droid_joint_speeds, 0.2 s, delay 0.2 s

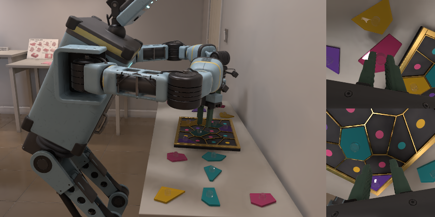R joints 116 28 -87 105 -89 95 31, 466 -100 79, -4 -4 -100, 71 -70 -1, 31. L joints 119 38 -92 91 -89 89 57, 557 207 79, 0 0 -100, 7 -100 0, 17. Torso joints 394. Base. Camera 334 -1221 472, -2 96 -29, 100 3 2

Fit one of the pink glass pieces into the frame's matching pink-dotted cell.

[0.00, 0.70, 0.02, 0.18, 0.10, -0.02, 0.70, 0.72, 0.00, -0.37, 0.04, 0.01, 0.00, 0.03, -0.90, 1.00, -0.005, 0.000, 0.000, 0.00]
